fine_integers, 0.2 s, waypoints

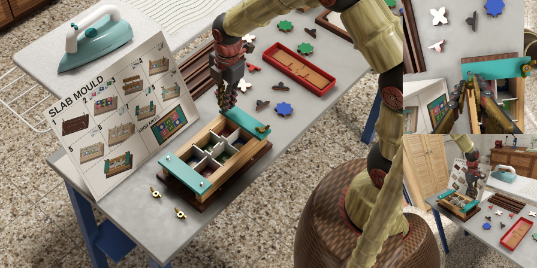R 554 -31 964, 0 0 -100, -100 6 0, 15. Base. Camera -155 816 2207, 43 -45 -78, -73 -69 0
55412,-3127,96388,-21501,22863,27,1495,0,0,0

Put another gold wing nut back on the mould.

55399,-4075,96219,-21529,22830,43,0,4,5,-2
